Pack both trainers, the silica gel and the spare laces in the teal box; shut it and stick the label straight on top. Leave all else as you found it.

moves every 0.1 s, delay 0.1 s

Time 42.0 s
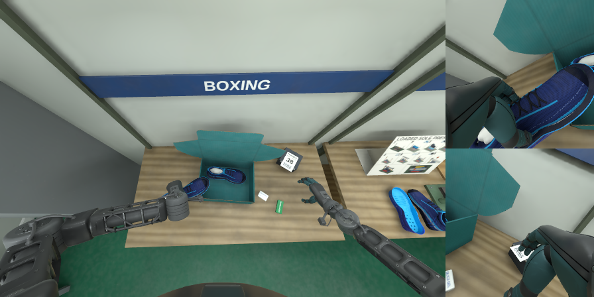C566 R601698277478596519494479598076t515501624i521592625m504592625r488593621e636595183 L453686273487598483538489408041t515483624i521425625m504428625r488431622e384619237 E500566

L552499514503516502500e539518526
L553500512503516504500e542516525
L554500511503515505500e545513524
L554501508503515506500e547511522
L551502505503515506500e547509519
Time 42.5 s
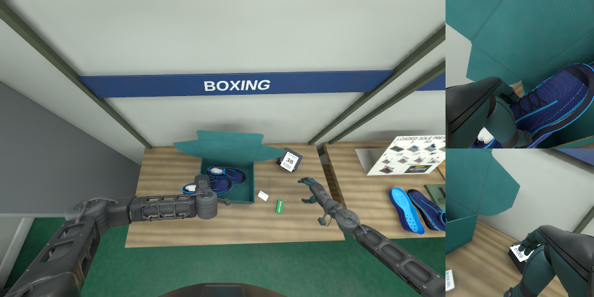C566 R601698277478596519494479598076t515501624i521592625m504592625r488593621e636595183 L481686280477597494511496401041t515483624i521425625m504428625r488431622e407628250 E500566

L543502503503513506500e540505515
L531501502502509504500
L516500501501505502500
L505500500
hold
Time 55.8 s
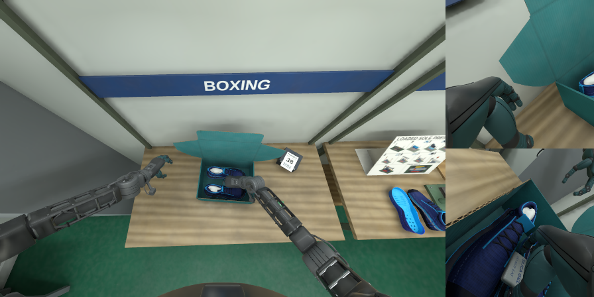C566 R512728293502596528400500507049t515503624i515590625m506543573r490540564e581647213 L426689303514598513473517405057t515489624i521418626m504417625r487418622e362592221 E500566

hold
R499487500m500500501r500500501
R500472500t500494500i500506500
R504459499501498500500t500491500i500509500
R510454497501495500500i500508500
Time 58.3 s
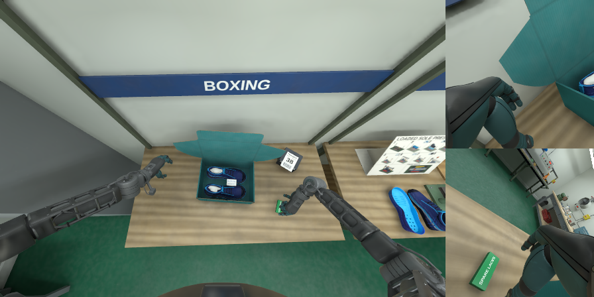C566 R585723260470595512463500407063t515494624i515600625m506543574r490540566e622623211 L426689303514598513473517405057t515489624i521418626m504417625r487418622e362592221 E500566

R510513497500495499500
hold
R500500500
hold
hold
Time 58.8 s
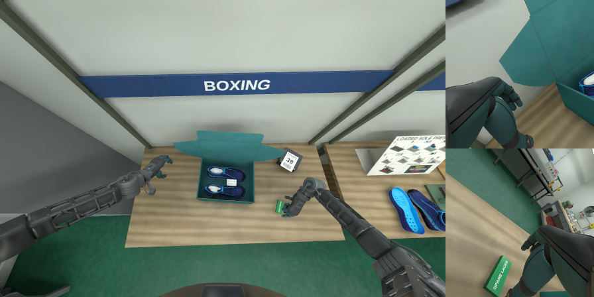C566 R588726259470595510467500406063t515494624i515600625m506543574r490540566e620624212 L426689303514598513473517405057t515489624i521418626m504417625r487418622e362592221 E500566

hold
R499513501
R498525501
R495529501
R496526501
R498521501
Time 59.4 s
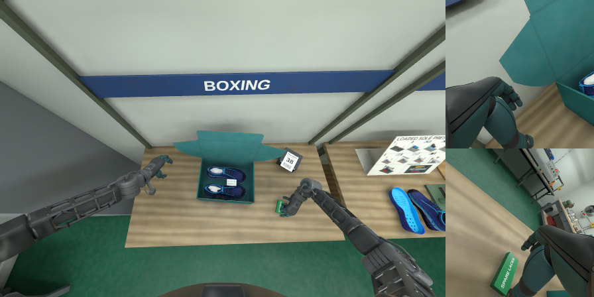C566 R587736260470595510467500406063t515494624i515600625m506543574r490540566e613630216 L426689303514598513473517405057t515489624i521418626m504417625r487418622e362592221 E500566

R498515501
R499508500
hold
hold
Rt500505500i500495500
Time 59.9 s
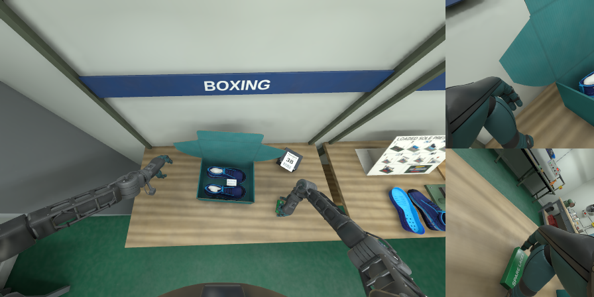C566 R586741260470595510467500406063t515494624i515600626m506543574r490540566e610632218 L426689303514598513473517405057t515489624i521418626m504417625r487418622e362592221 E500566

R500500500
hold
Rt500504500i500497500
Rt500505500i500496500
Ri500496500
Rt500504500i500496500
Rt500504500i500496500
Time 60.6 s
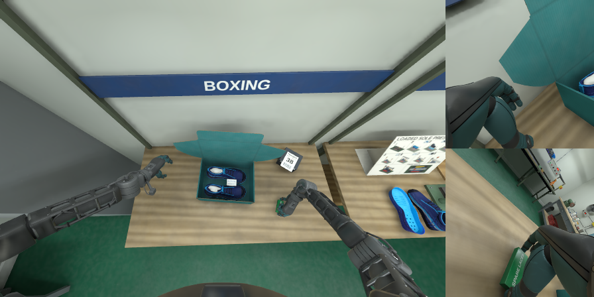C566 R586741260470595510467500406049t515503624i515591626m506543574r490540566e610632218 L426689303514598513473517405057t515489624i521418626m504417625r487418622e362592221 E500566

Ri500497500
Rt500508500i500493500m500500497r500500497
Ri500492501
Rt501510500i501490500m500500497r500500497
Rm500500497r500500497
Rm500500497r500500497
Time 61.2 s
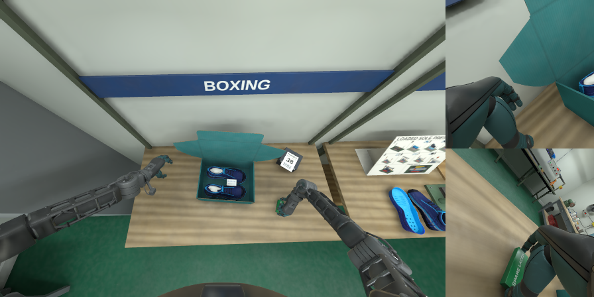C566 R586741260470595510467500406047t515504624i515589625m506544571r490540562e610632218 L426689303514598513473517405057t515489624i521418626m504417625r487418622e362592221 E500566

Rt500510500m500500497
R500498500m500500497r500500497
R500488501500501500500
R498475502500503500500m500500497r500501497
R492463505499508499500e519486484
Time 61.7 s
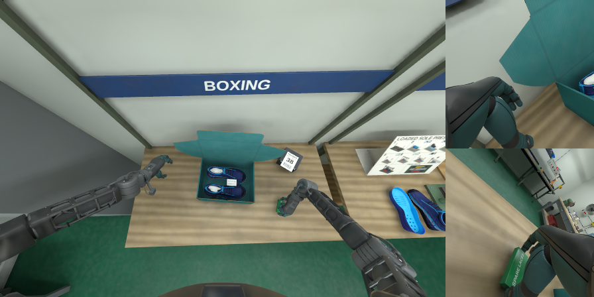C566 R586736260471595511465500406047t515505624i516589625m506544566r490541558e614629216 L426689303514598513473517405057t515489624i521418626m504417625r487418622e362592221 E500566

R485456509498514499500m500500497r500501498e519485483
R479454513498517499500e517485486
R477456515498518498500e514487489
R473461515498519498500m500501499r500502499
R470466515499519499500
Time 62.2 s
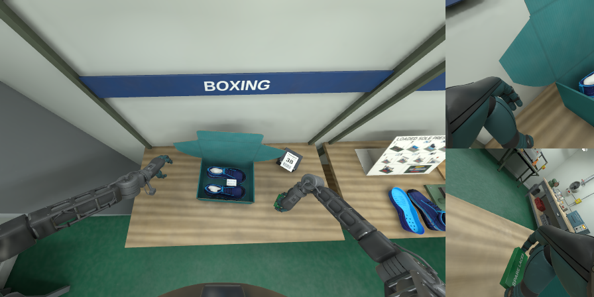C566 R575714267479596516439499420047t515505624i516589625m506544563r490542556e622623209 L426690303514598513473517405057t515489624i521418626m504417625r487418622e362593221 E500566

R467470516499519499500
R465473518499519499500
R462478518500519499500
R460482518500518499500
R458487518500518499500
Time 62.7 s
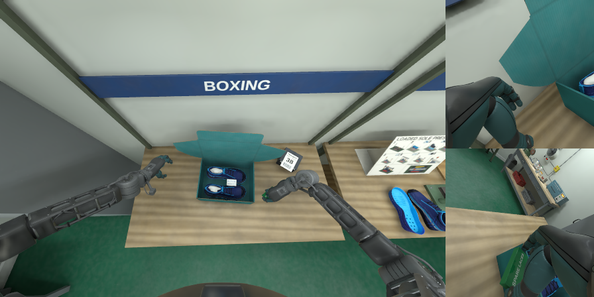C566 R557701276487597521416501445048t515505624i516589625m506545563r490543555e621624209 L426690303514598513473517405057t515489624i521418626m504417625r487418622e362593222 E500566

R456491520500519500500
R455495519501519500500
R454499519501519500500
R453504518501519500500e468524503
R453508518502519500500e463525501
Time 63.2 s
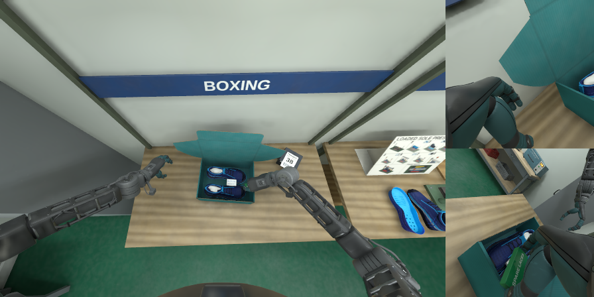C566 R533699286496597524403502477048t515505624i516589625m506545563r490543555e608635212 L426690303514598513473517405057t515489624i521418626m504417625r487418622e362593221 E500566

R454513516502518501500
R457515515502518501500
R465514512502515501500
R474511507502510501500
R487507503501505501500
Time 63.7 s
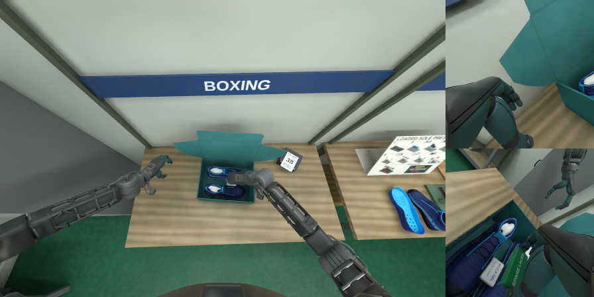C566 R513705293502596527400500505048t515505624i516589625m506545563r490543555e590644212 L426690303514598513473517405057t515489624i521418626m504417625r487418622e362593222 E500566

hold
hold
R501500500
R500502500
R500510500
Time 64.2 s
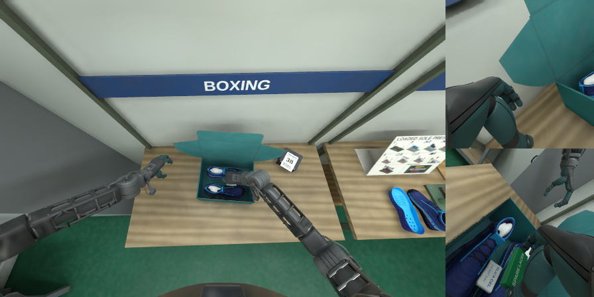C566 R512706294502596528400500506048t515505624i516589625m506545563r490543555e589645212 L426690303514598513473517405057t515489624i521418626m504417625r487418622e362593221 E500566

R500520500
R500527500
R500530500
R500527500t502509500i500491500
R501522500
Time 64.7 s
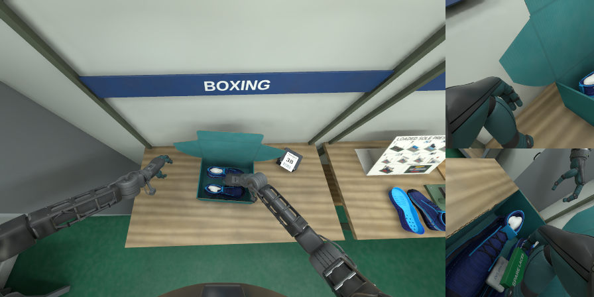C566 R512719294502596528400500506048t515505624i515589625m506545563r490543555e585646213 L426690303514598513473517405057t515489624i521418626m504417625r487418622e362593222 E500566

R500516500
R500512500t500507500i500493500
R500507500t499502500i500498500
Rt499499500i500501500
Rt500497500i501503500
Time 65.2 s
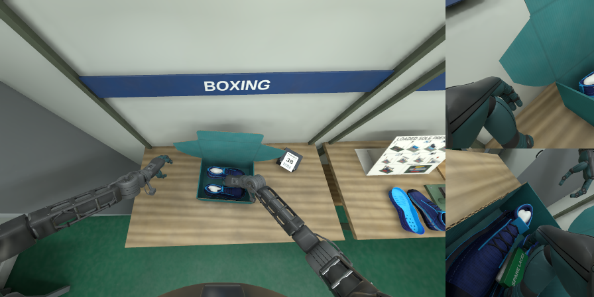C566 R512725294502596528400500506049t516503624i515590625m506545563r490543555e583646213 L426690303514598513473517405057t515489624i521418626m504417625r487418622e362593221 E500566

Rt500495500i500505500
Rt500491500i500509500m500499505r500498504
Rt500494500i500506500m500498507r500497506
Ri500502500m500498508r500498507
Rm500500506r500499506
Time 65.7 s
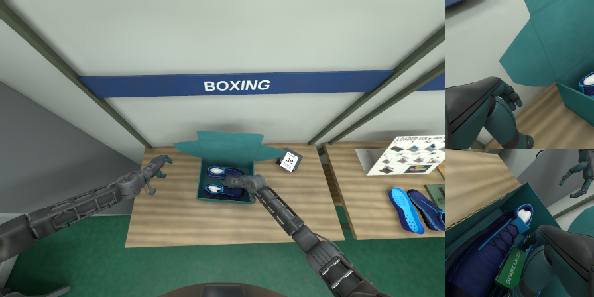C566 R512725294502596528400500506061t516495624i515598625m506543569r490541561e583646213 L426690303514598513473517405057t515489624i521418626m504417625r487418622e362593221 E500566

Rm500501504r500500505
Rm500501503
hold
hold
R500486500 L503494501500500499500t500502500i500497500m500497500r500497500
R500470500500501500500t500507500i500493500 L506486503500499499500
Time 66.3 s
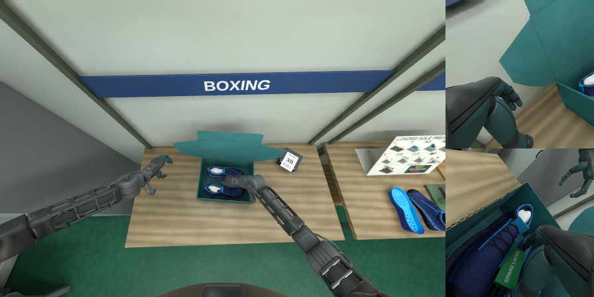C566 R512724294502596528400500506060t516495624i515598625m506543574r490541566e584646213 L426690303514598513473517405057t515489624i521418626m504417625r487417622e362592221 E500566

R500456501499502502500t500513500i500487500e514496495 L510478505500498499500m500498500
R499452500497503506500t499512500i500487500 L513473506499497498500
R500459501494506510500t499512500i500487500 L515469507499496497500
R500471500492508513500t500512500i500487500 L515468508500496497500
R500478500491509515500t500511500i500488500 L515468508500497498500
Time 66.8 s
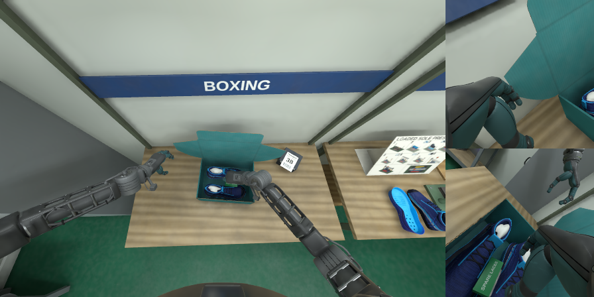C566 R512703294493597522401490513037t515510624i515581625m506543574r490541566e590644210 L433676306517598513479517404061t515491624i521415626m504415625r487415622e361588222 E500566

R500480500491509516500t500510500i500493500 L516469509499497498500
R500482501491509516500t500508500i500496500 L517469510499497498500
R500483500491509516500t500501500i500496500 L518469511500497498500
R499484500491508516500t501512497i502483496m500500498r500500498 L519470511500497497500
R499484500491508515500t500505499i500495499m499500500r500499500 L519471512500498497500e504497514
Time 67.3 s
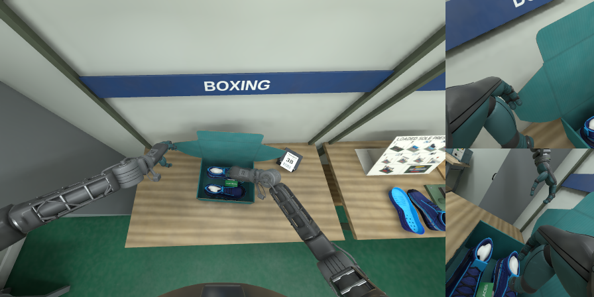C566 R511693293468594509411467532020t515522624i515570625m506543574r490541566e590644205 L441660311520597514485517403061t515491624i521415626m504415625r487415622e362587226 E500566

R500485500491508515500t501518496i501486496m500500498r500500498 L519471512499498498500
R500486500491509515500t499496501i498508502m500500501r500500501 L519471513499497498500
R500488499490509515500r500500501 L521473513499498498500
R499488499490508516500 L521473514500498498500
R499489500490508516500i500504501m500500501 L521474515500498498500
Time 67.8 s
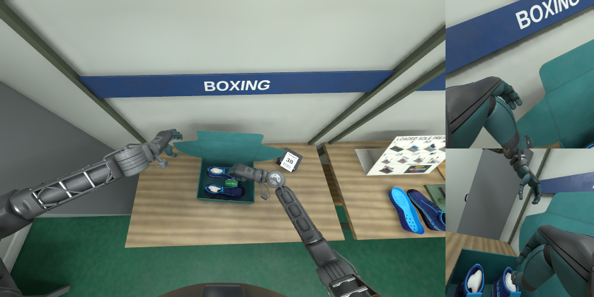C566 R510685293444583500429452552014t515527624i515567625m506543574r490540566e588645200 L452645318523596513490516402061t515491624i521415626m504415625r487415622e366587236 E500566

R499489500490508515500 L522475515499498498500
R498490500490508515500 L523476516499498498500
R499491501490508515500 L524477516499498498500
R498492501490508515500 L525479516499499498500
R498492501490508515500 L525480517499499498500e518498526
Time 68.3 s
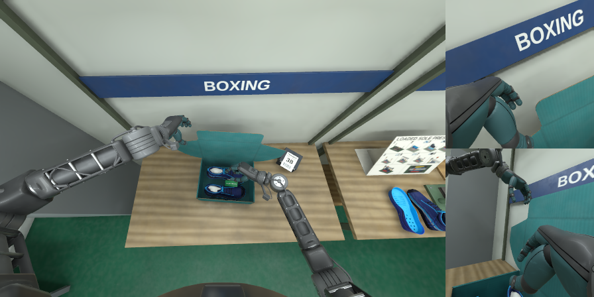C566 R508679293423564496452447570017t514524624i515569626m506543574r490540566e582647195 L464632326527596513494515401061t515491624i521415626m504415625r487415622e373589248 E500566

R497492501489508514500 L526481517499499498500
R497493502489509514500e492501491 L528483517
R497493502489509514500e496501493 L530485517499500498500
R497494503490508515500e495501494 L530487518
R496494504490508515500e497500495 L530490517499500499500
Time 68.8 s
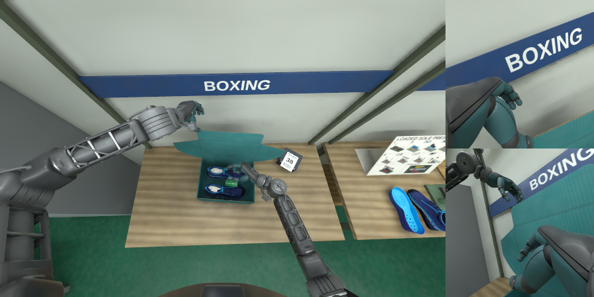C566 R506673294409541499478453586017t514524624i515569626m506543574r490540566e578647191 L479623336530595511495513401061t515491624i521415626m504415625r487415622e385588262 E500566

R495495504489508514500e496499495 L532494516499500499500
R496495504489508514500e498499496 L533497515498500498500
R495495505489509514500e501499498 L533500515498501499500
R494495507489509514500e499500498 L533504513498501499500
R494495507489509514500e495501498 L532507511499501499500
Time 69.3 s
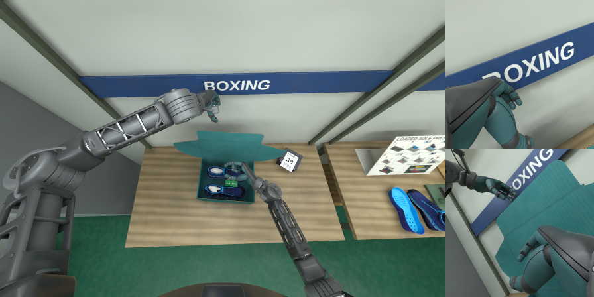C566 R503670297402517508502469595017t514524624i515569626m506543574r490540566e577647189 L496621344531595508495510401061t515491624i521415626m504415625r487415622e401589273 E500566

R493495508488509514500e495501499 L523514505499501499500
R492496509488508513500e495501501 L513520499
R490496515490508512500e488503505 L504524494
R487497520492507510500e482505510 L501524493
R486498524495504506500e483505517 L499520493
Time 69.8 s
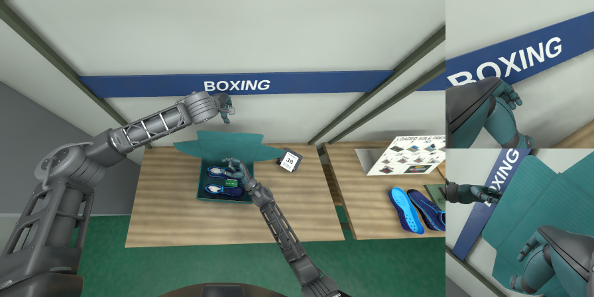C566 R499667303402496521521491597017t514524624i515569626m506543574r490540566e572648191 L504630344532594506494508401061t515491624i521415626m504415625r487415622e406593274 E500566

R488499524e488504520 L499515495
R493499516 L500508498
L500503499
hold
R500500500
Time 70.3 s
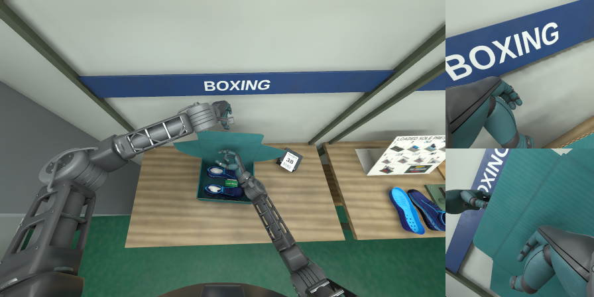C566 R495666311403493523524495597017t514524624i515569626m506543574r490540566e569649197 L504635343533594506494509401061t515491624i521415626m504415625r487415622e406595273 E500566

R500500501 L500500499
R500500504 L499501492
R501500507 L499503485
R501500509 L499503480499500500500
R501500508 L499503478497500501500
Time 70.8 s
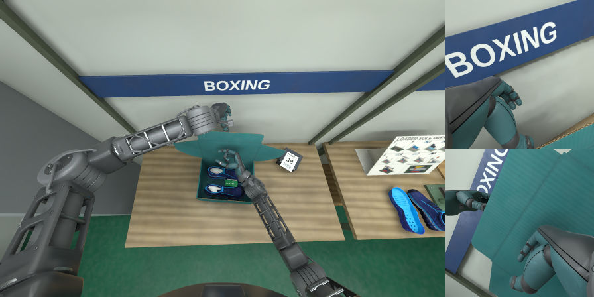C566 R495666313403493523524495597017t514524624i515569626m506543574r490540566e569649199 L504636338532594506494509401061t515491624i521415626m504415625r487415622e404597271 E500566

R500500506 L498505478496500501500
R500500503 L498508478496501500500e493500496
L498511479496501500500t500503500
Ri499502500 L498514481495500500500
Ri499503500 L499518483494500501500t499505500
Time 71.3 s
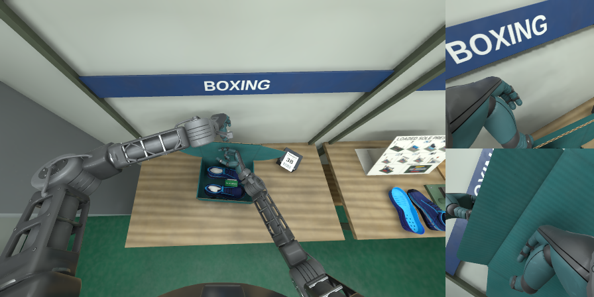C566 R495666315403493524524495597016t514524624i515567625m506543574r490540566e568649200 L503640327532595500493502400058t516488624i521415626m504415625r487415622e400598269 E500566

R501501500 L500521485493500501500
R503509495 L500523489493500501500t499507501
R508519489i499504500 L500524491492500501500t499507501
R515526479 L500523494492500501500t499506500
R521526471 L500521497493500500500t499497500i500504500m500505500r500505500
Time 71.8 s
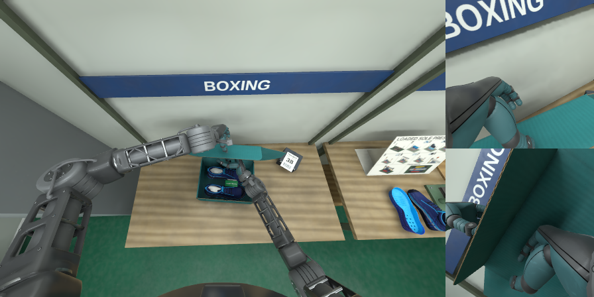C566 R497671312403494523524495597018t514524624i515570625m506543574r490540566e568649197 L503650320531594487493488401066t515496625i521415626m504415625r487415622e401602268 E500566

R526521465i500499500 L500520499494500500500t499490500
R527514465 L500520500495500501500t500488500i500504500m500505500r500505500
R523508471e518493477 L500518502497500501500t500497500m500501500e504502501
R517505479e518494485 L500517502499500500500t500492500i500506500m500503500r500505500
R509502489e511496493 L500515503t500496500i500504500m500502500
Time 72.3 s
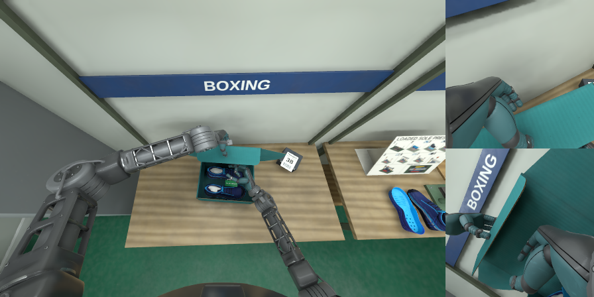C566 R510680296403494523524495597018t514524624i515570625m506543574r490540566e575646184 L503660320530593478493479402056t516491625i521419626m504420625r487420622e403604268 E500566

L500513503500500500500
L500511504t500494499i500504499m500504499r500506500
L500510504t499494499i500505499m500505499
L500508504t499494500m500505500r500505500
L500507505t499495500i500504500m500504500r500501500
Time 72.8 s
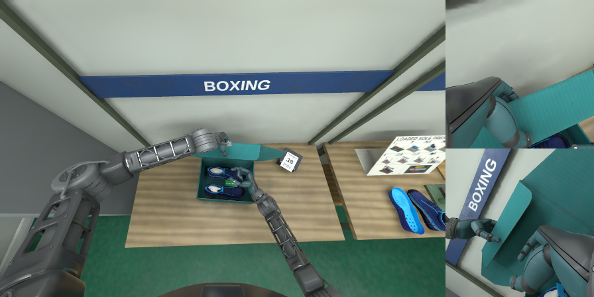C566 R511680294403493523524495597018t514524624i515570625m506543574r490540566e576646184 L503665321530593478493479403043t516484624i521427625m504425624r487428622e405606267 E500566

L500506504t499495500i500503500r500501500
L501505503t499495499i500504500m500503500r500501500
L500504503t500494499i500504500m500503500
L500502501t500493499i500504500m500504500
Lt500493499i500504499m500504500r500502500
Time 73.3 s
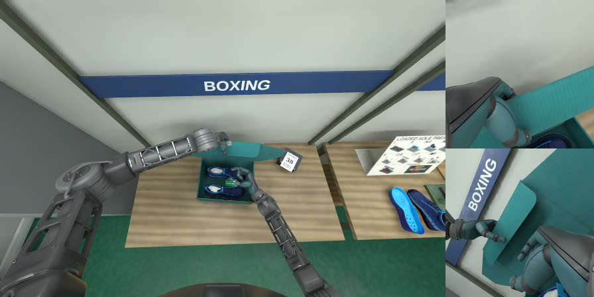C566 R511680294403493523524495597018t514524624i515570625m506543574r490540566e576646184 L503668323530593478493479402033t516479624i521432625m504430625r487430622e406606268 E500566

Lt500492499i500505499m500504500
Lt500491499i500506499m500504500
Lt500490498i500506499m500504499r500502500
Lt500489498i500507499m500505499
Lt500489498i499508499m500506499r500502499
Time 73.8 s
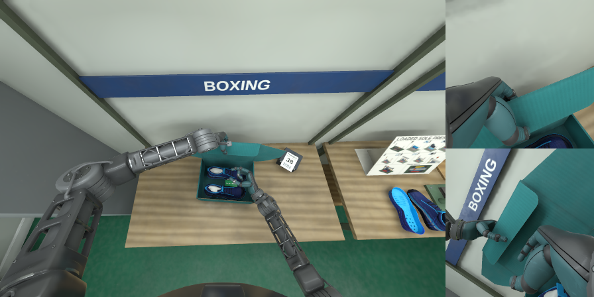C566 R511680294403493523524495597018t514524624i515570625m506543574r490540566e576646184 L503668323530593478493479402023t516473623i521436624m504434625r487432622e406606267 E500566

Lt501490498i499508498m500506499r500502499
Lt501490498i499509498m500506499
R503500499499501500500t500488500i500511500 L499494501t501496499i500504499m500502499
R510500499499502499500t500480500i500519500 L497483501t500502500i501498500m500498500r500499501
R518499498498503499500 L495472501t500506501i501494501m500495501r500497501
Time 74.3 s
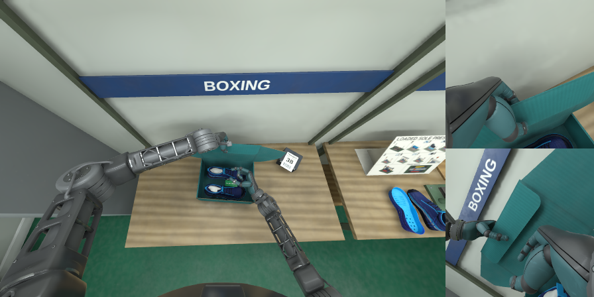C566 R512680294403494524524496597025t514519624i515575626m506543574r490540566e577645183 L503666323530593478493479402011t516466622i520441624m504440624r487434621e405606268 E500566

R526498497498504498500 L494467501t500507500i500493500m500493500r500495500
R531499495497505498500 L493465501500499499500t500500499i500499500m500499500r500499500e490484503
R535499495496506498500 L491464502501498498500t500500499i500499500m500499500r500499500
R535498496496506498500 L489466504503496495500t499512501i500487501m500487501r500489500
R536498497496506497500 L486474507504492491500t499523502i500476501m500478501r500482501
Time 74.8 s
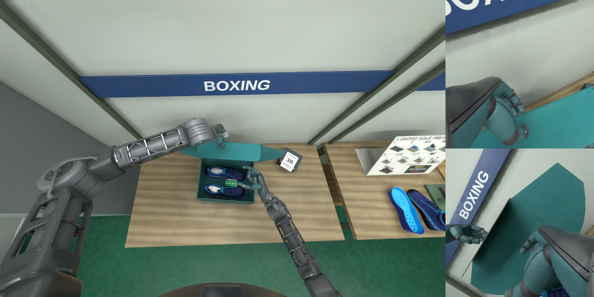C566 R527680292405499533533500595047t515504624i515589625m506543574r490540566e585641176 L499649324533592480495481402023t516472622i521435625m504434625r487431621e399599268 E500566

R536499498496506497500 L484482510506490488500m500479500r500482500
R535499500496506497500e510492489 L482486512507489487500r500489500
R535499502496507497500e509493491 L480489513506488487500t500505500i500496500
R535499503496507497500e510493493 L477491514506488487500
R536499505496507496500 L475493515506488487500i500499500
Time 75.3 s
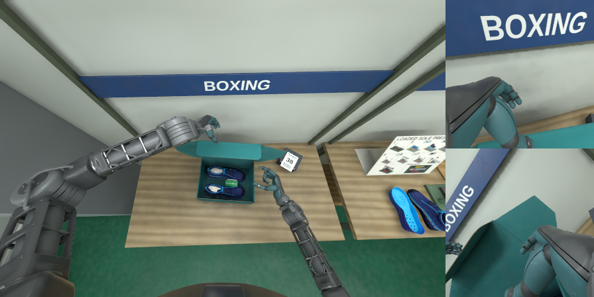C566 R546679292410507543543505590047t515504624i515589625m506543574r490540566e591636170 L491639330554584498511491401069t515495624i521411626m504411625r487411622e387600258 E500566

R535498507496507496500 L472496516507487487500
R534498509496508496500 L469498517507487487500
R533499511496508496500 L466502517506487488500e483504477
R532500513496508496500 L462505517506487488500
R531499517496508496500 L459508517507487488500
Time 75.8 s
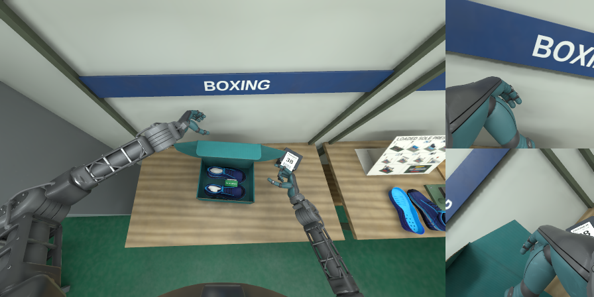C566 R565679297417517553555508583047t515504624i515589625m506543574r490540566e598633171 L475638340569569522532498405070t515495624i521411626m504411625r487411622e379604246 E500566

R530500518496508496500 L456514516507486489500
R529500520496508495500 L454518516506486490500
R527500522496509495500 L454522514506486491500e497517475
R525500524496509495500 L454526512506487492500e501520476
R522501526496509494500 L456530509506488493500e506524476
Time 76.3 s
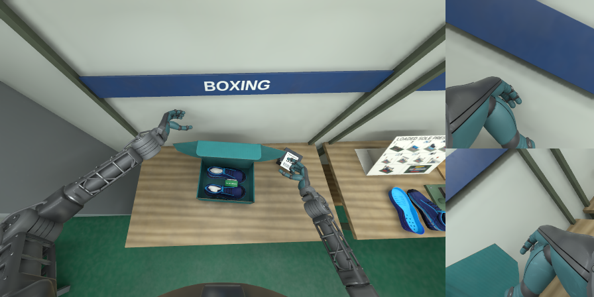C566 R580680308428528563568508573047t515504624i515589625m506543574r490540566e604633177 L452646348572551546554500416070t515495624i521411626m504411625r487411622e376612233 E500566

R521501528496509494500 L459534506505488494500
R518501530497509494500 L461537502504488495500
R516501531497509494500 L464541499503489497500
R513501531497509494500e500507526 L466543497502490498500
R511501529497509494500e497507526 L470543494500490499500
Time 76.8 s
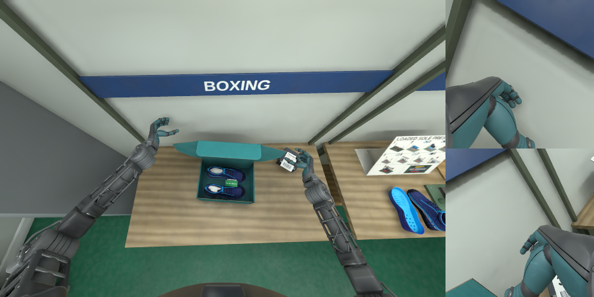C566 R591681324442539572579505561047t514504624i515589625m506543574r490540566e605636190 L431664350565541563569501428070t515495624i521411626m504411625r487411622e385628220 E500566

R509501525498508495500e494507523 L475541492500491499500e531529479
R505501519499506496500 L481533493500493500500e529524484
R503501513499504497500 L489523495499496500500e520516490
L494509498e509506496
Le503502499
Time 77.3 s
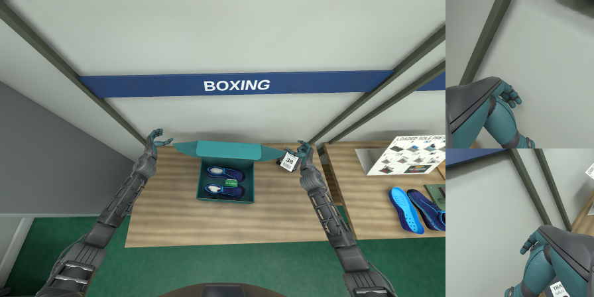C566 R595681335454545576585500552047t515504624i515589625m506543574r490540566e603638198 L420681347558541570577500436070t515495624i521411626m504411625r487411622e396637213 E500566

hold
L501500500
R496500497 L505499496
R486500491501500501500 L513500488499499501500e500501490
R479501484 L517500479e500502483
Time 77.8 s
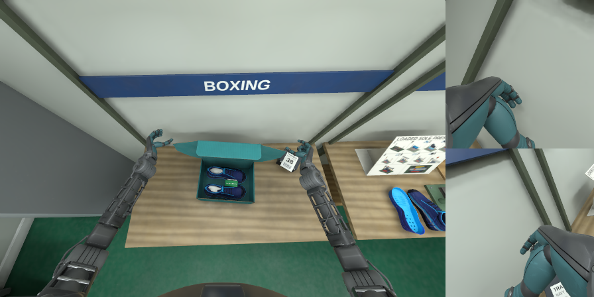C566 R593681334454545576585500552047t515504624i515589625m506543574r490540566e601639196 L421681346558541570577500437070t515495624i521411626m504411625r487411622e396638211 E500566

R479501480501501501500 L515500475499498501500e502503479
R484500477501503500500 L512500475499497500500e505504476
R488500475501504500500 L509500475500496500500e508505475
R488500472500506500500 L507499471500494500500e513506470
R485500467500509501500t501497500 L508500465500491500500t501503500e520507463
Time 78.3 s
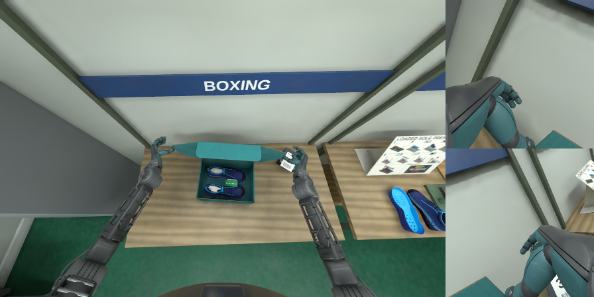C566 R586681323457543579588500548043t514508624i515589625m506543574r490540566e590642183 L427681333553543573581500441067t514492625i521411626m504411625r487411622e399639198 E500566

R481501463500511500500t501494500e454502465 L512500461500489500500e528508460
R477501462500511500500t501494500e461497466 L515500460500489500500t501506500e532507459
R473499466501509500500t501494500e474493471 L520499462501491500500t500506499e531504462
R469499470501505500500t501495500e487492477 L526499465501494500500e527501468
R464499476501501500500t501485499i500510500e501492484 L531499470500499500500t500516499i500489500m500489500r500489500e522499474
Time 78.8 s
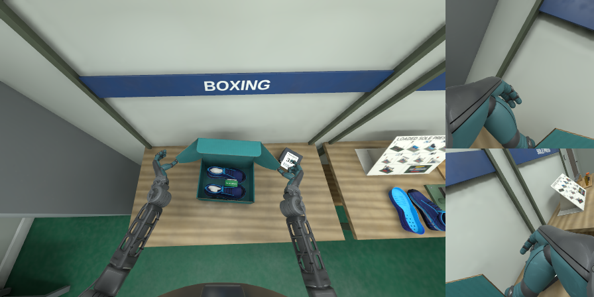C566 R575681304470543585594500533047t515504624i515589625m506543574r490540566e575640167 L435681314541543581589500455070t515496624i521411626m504411625r487411622e412642179 E500566

R460499483500497500500t501480497i500513500e504494490 L536499477500503500500t500520497m500485500r500484500e517498481
R458498491500492500500t501481496i500513499e503497496 L540499485500508500500t500519495e508498491
R458499500500486500500t501487495e508500503 L541499494500514500500t501512495i500494499e495499502
R460500508500482500500e516502511 L540499502501518500500t502507496e486501513
R465500514500481500500t501497498e522504519 L537499509501518500500t501503498e481502522
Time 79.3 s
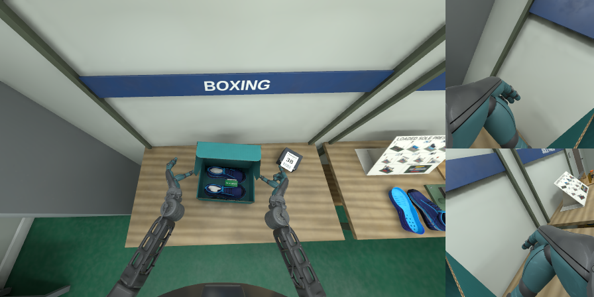C566 R554680298459543580589500545075t516483621i515603625m506543574r490540566e579639166 L455680305551543574582500443096t515517620i521397625m504396625r487395622e414641176 E500566

R477500515501481500500t502502500 L526499511500518500500t498498501e475499526
R497499512502482500500t501505502 L506499511501519500500t496495502e466493524
R514498508502482499500t499507503 L489499510503519501500t501494503e459487522
R523498507503481498500t501508503 L479498510504519501500t499493502
R526497508503481498500t500507502 L476498512504519501500t504495502
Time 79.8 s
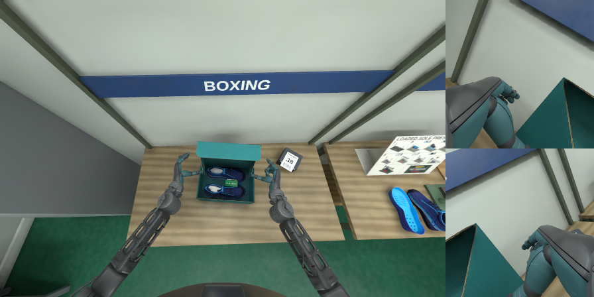C566 R549680304435542564569497572072t516486622i515602625m506543574r490540566e598636176 L461680309572542555559503419096t514514622i521396625m504396625r487395622e397637188 E500566

R524497510504481499500t503505501 L476497513504518501500t500495501
R522495513504481499500t502502501 L481496515504518501500t503499501
R517495515504481498500t500498501 L486494518504519501500t501500501
R513492519504482498500 L490493520504519501500
R509492520503482499500 L493492520504519501500t499501500
